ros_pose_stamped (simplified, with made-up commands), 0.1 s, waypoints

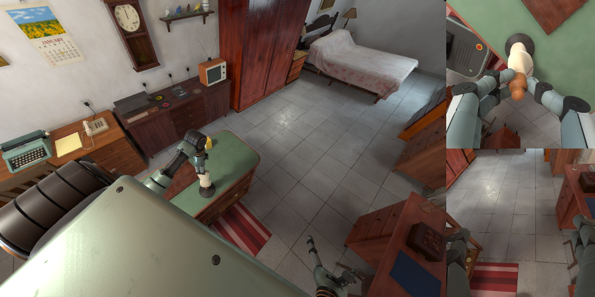R 329 -298 304, 85 -18 -50, -23 -97 -3, 126, tips 0 -75 146, 12 74 147, -12 74 147. L 410 320 279, 0 0 -100, 90 43 0, 12, tips 0 15 145, 12 -15 147, -12 -15 146. Base. Head 30 52. Camera 116 12 967, 53 32 -78, 50 -87 -1
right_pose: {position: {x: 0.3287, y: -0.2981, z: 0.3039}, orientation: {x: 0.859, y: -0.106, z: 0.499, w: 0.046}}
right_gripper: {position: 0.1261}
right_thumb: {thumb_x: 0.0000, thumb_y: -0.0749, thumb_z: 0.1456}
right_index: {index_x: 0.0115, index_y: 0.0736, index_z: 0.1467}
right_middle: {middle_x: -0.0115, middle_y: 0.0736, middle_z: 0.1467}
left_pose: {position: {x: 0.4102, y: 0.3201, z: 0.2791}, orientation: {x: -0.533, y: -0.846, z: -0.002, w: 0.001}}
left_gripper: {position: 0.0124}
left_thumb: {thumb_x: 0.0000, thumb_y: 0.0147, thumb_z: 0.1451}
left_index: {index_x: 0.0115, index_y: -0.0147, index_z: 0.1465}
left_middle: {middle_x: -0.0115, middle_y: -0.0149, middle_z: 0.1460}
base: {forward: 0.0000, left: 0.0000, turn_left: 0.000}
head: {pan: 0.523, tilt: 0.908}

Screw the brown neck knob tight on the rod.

right_pose: {position: {x: 0.3285, y: -0.2983, z: 0.3039}, orientation: {x: 0.859, y: -0.105, z: 0.499, w: 0.046}}
left_pose: {position: {x: 0.4103, y: 0.3209, z: 0.2796}, orientation: {x: -0.529, y: -0.848, z: -0.002, w: 0.001}}
left_gripper: {position: 0.0000}
left_thumb: {thumb_x: 0.0000, thumb_y: 0.0121, thumb_z: 0.1445}
left_index: {index_x: 0.0115, index_y: -0.0127, index_z: 0.1460}
left_middle: {middle_x: -0.0115, middle_y: -0.0129, middle_z: 0.1455}
base: {forward: 0.0001, left: -0.0002, turn_left: 0.000}
head: {pan: 0.509, tilt: 0.907}
